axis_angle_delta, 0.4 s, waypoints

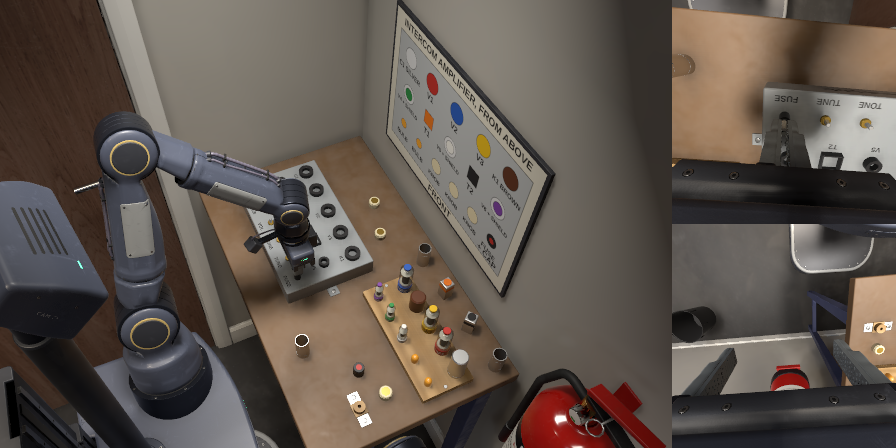R 330 -300 222, 0 0 -100, -3 100 0, 110. L 374 252 88, 0 0 -100, -2 100 0, 5. Camera 166 -464 1224, 23 56 -80, 92 -39 0

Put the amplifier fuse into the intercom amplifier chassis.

right position: 0.0 0.0 0.0
left position: 0.1 0.1 -0.2; rotation: -0.98 -0.09 0.16 0.3; gripper: 0.5
